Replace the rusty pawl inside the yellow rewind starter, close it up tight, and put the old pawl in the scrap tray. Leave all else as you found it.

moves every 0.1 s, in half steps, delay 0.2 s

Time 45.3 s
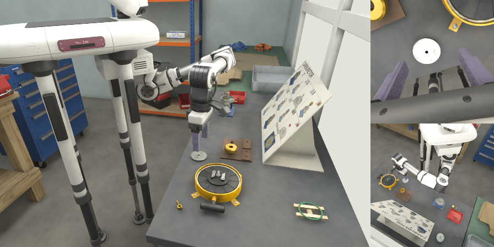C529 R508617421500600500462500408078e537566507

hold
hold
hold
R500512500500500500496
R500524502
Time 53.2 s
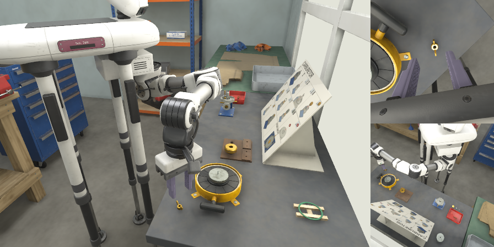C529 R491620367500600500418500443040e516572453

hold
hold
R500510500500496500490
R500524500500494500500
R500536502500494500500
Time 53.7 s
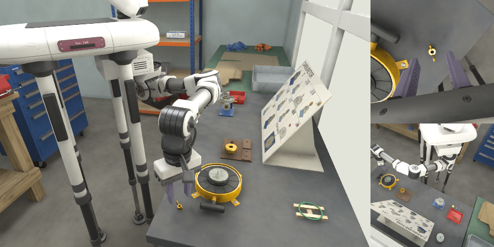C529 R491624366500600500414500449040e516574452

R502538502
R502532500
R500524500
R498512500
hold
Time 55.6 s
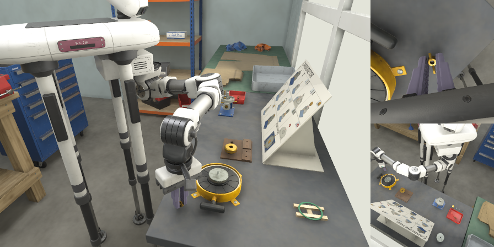C529 R491629367500600500415500447013e518577453

R551434537
R567448548
R576464555
R580482559
R578490557500500500500e540504561
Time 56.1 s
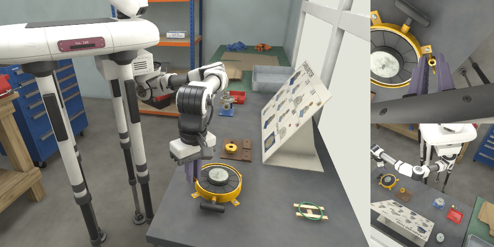C529 R502614375500600500416500447013e521569461

R565506546
R550518535
R530526522
R513526511
R502518502
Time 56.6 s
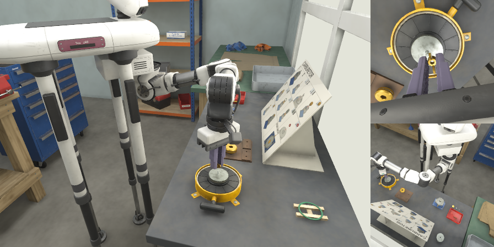C529 R519614387500600500416500447013e530570475

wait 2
R500500500
hold
R500504500
R500508500
R500510500
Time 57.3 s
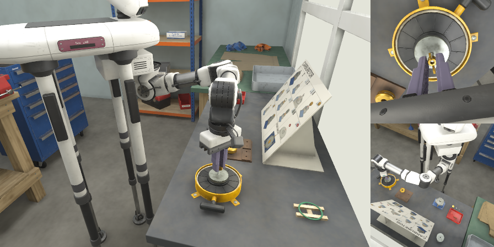C529 R520617388500600500415500447013e532572477

R500510500
R500510500
R500510500
R500510500
R500508500
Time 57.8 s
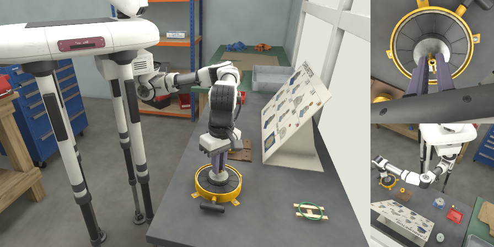C529 R520620388500600500415500447013e532573477

hold
hold
R500502500500528500500
R500502500500558500500
R500502500500580500500
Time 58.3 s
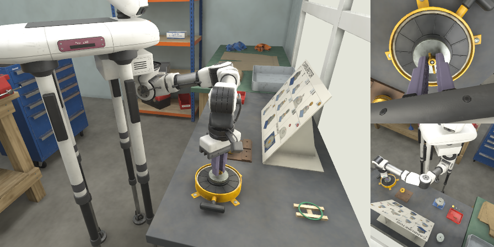C529 R520621388500600500415500448013e532573477

R500502500498592500500
R500502500498600500500
R500502500498602498500
R500502500500602498500
R500502500500600500500
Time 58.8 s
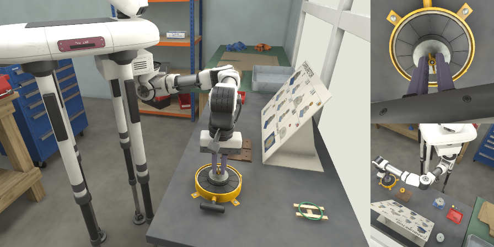C529 R520621388500600500402500521013e533576476

R500502500500590500500
R500502500500574500527
R500502500500544500500
R500502500500518500500
hold
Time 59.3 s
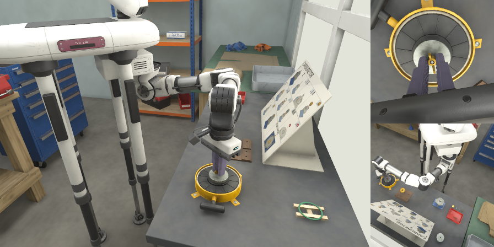C529 R520621388500600500444500583013e533579476

hold
hold
R502498498
R505492492
R509484485
R507486487
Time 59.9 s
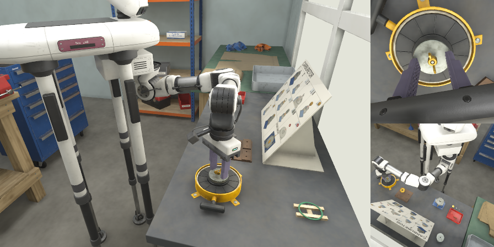C529 R520621388500600500447500585040e533579476

hold
R500500500
hold
R504500502500498500500
R520500507500490500500
R537500510500482500500
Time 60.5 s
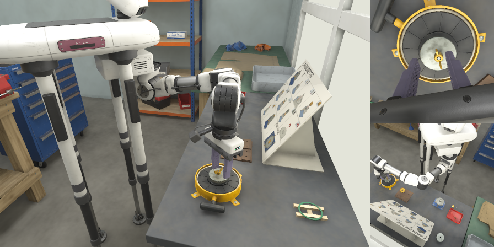C529 R521619386500600500447500585040e532578474

R538500499500476500500
R529500484500474500500
R512502469500476498500
R495502462500476498500
R476500468500476500500
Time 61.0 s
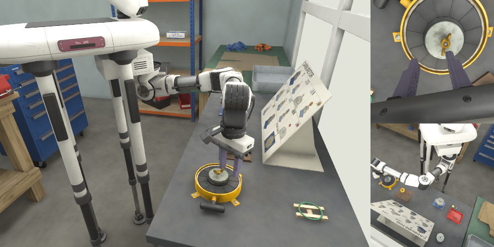C529 R528619386499600500434499575040e532578474

R464500478498476500500
R464500496498476500500
R471502516500476500500
R486500535500476502500
R501500546500474502500
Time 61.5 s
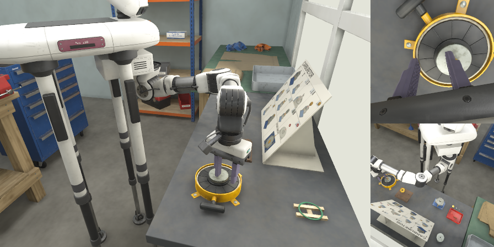C529 R523619380500600500420500559039e529577469

R519500547500474502500e523504545
R533500540502476500500e519506539
R538500524502476500500
R534500502502476500500
R527502480500476500500
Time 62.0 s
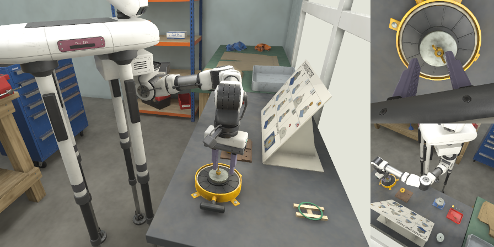C529 R524619389500600500408500540040e534577478

R516502465500476500500
R497500460500476500500
R481500463500476498500
R471500480500476498500
R468500500500476500500
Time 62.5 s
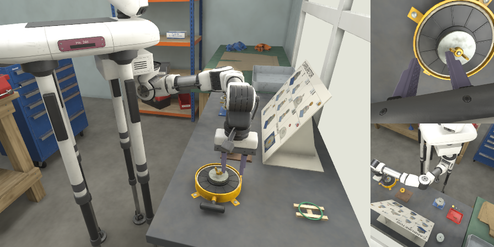C529 R529619385499600500402499520040e532577474

R470500524498476502500
R477500540500476502500
R493500549500476500500
R507500550500476500500
R523500539500476500500
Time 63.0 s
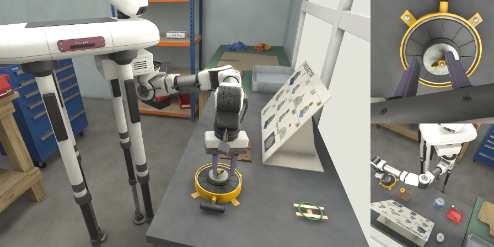C529 R522619386500600500400500498040e532575475

R531500520502476502500
R534500496502476500500
R531500478502474500500
R516500463500476500500
R503502460500476500500
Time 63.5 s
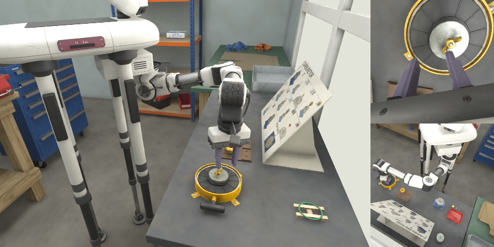C529 R527619393500600500403500477040e535575483

R484502467500476500500
R471500484500474500500
R462500505498476500500
R459500523498476500500
R469500540500476500500
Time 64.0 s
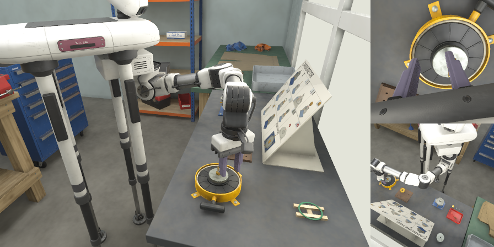C529 R527619386500600501410500456039e532574475

R481500549502476500500
R501500544500476500500
R518500531500476502500
R531500512502476502500
R538500493502476500500
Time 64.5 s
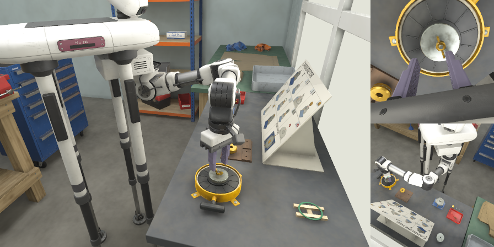C529 R521619395500600500422500438041e534572484

R532500476500476500500
R526502468500474498500e492508470
R504502466500474500500
R482502471500476500500
R465500486500476500500
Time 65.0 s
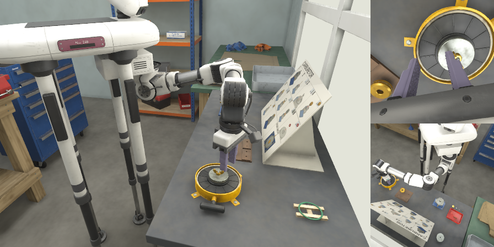C529 R528619393500600500437500422040e534572482

R458500501500478500500
R468500506498486500500
hold
R496498502500500500500
hold
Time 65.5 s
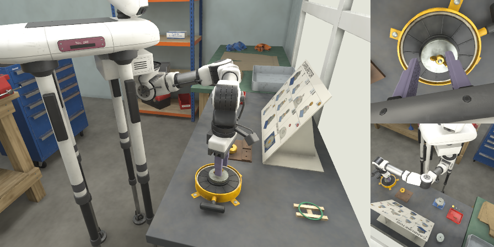C529 R521620390500600500453500411040e533571479

R498500498
R495504492
R493510484500500500492
R493510486
R496508494
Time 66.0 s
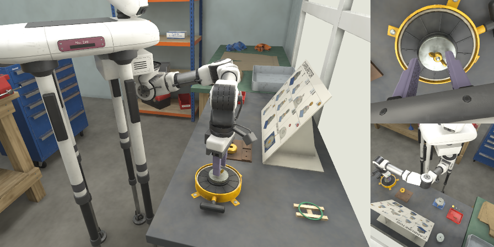C529 R520620390500600500454500411040e532571479

R500504500
hold
hold
R500500500500500500468
hold
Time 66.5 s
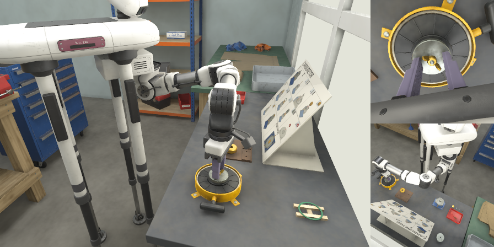C529 R520622388500600500454500411032e532572477

hold
hold
hold
hold
R500500500500522500500
R500500500500548500500
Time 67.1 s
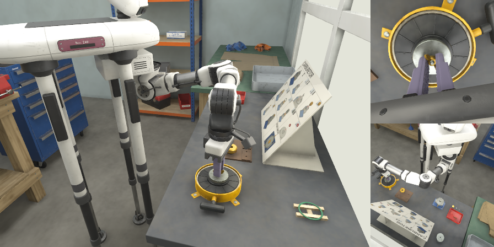C529 R520622388500600500454500411012e532572477

R500500500500568500500
R500500500498578500500
R500500500498582500500
R500500500498584500500
R500500500500584500500
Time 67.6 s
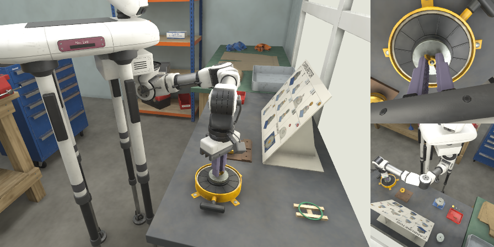C529 R520622388500600500417500445012e532574477

R500500500500584498500
R500500500498582498500
R500500500498582500500
R500500500500576500500
R500500500500564500500
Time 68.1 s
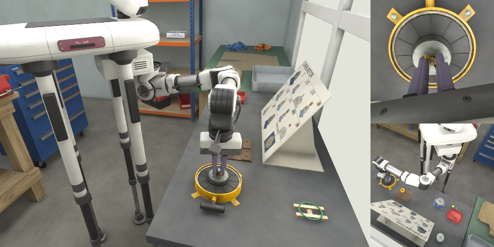C529 R520622388500600500401500514012e533577476

R500500500500540500500
hold
hold
hold
R500500500500504500527
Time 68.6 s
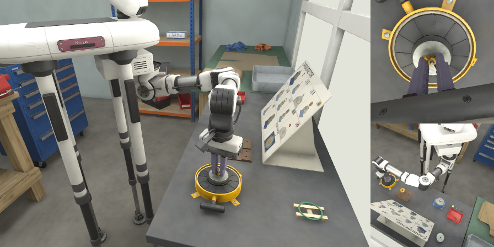C529 R520622388500600500412500548013e533578476

hold
hold
hold
hold
hold
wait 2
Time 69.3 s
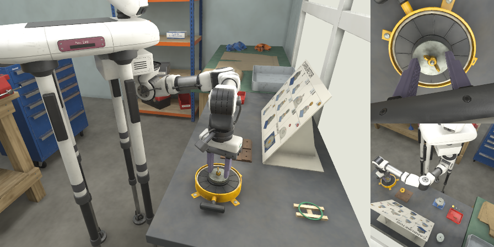C529 R520622388500600500413500549040e533578476

R500484500
R500464500500500500540
R498442502
R496428506
R491412519
R482408531
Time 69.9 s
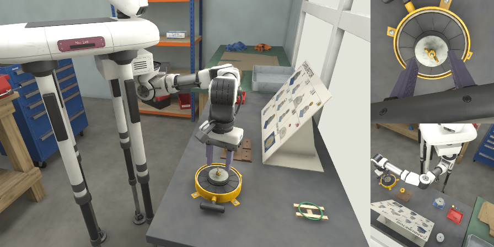C529 R520613388500600500413500549053e532575476

R473426548
R470450558
R474474556e513492541
R477488546
R486498527
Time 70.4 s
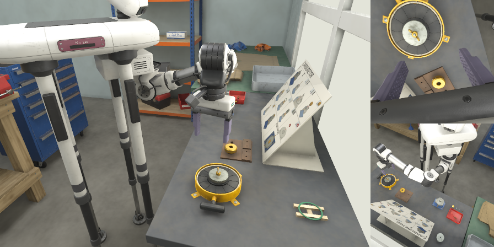C529 R514595399500600500413500549080e531565482

hold
hold
hold
hold
hold
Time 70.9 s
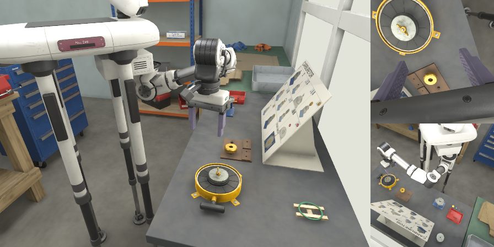C529 R511594403500600500413500549080e533565486

hold
hold
hold
hold
hold
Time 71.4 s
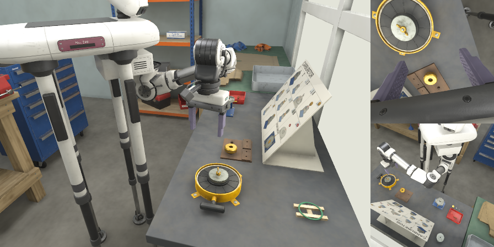C529 R511594403500600500413500549080e533565486

hold
hold
hold
hold
hold
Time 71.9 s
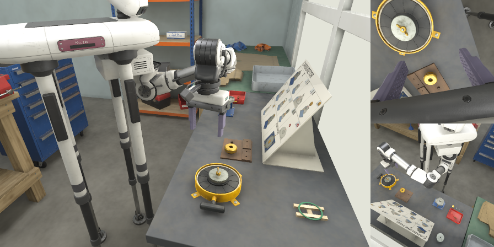C529 R511594403500600500413500549080e533565486

done
